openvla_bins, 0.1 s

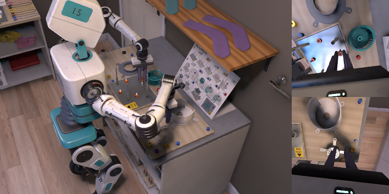R 109 113 1618, 0 72 69, 39 64 -66, 31. L -23 -117 1946, -1 72 69, 96 -18 20, 19. Base. Camera 2142, 0 -72 -69

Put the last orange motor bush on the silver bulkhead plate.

128 128 128 128 128 128 62 128 128 128 128 128 128 0 128 128 128
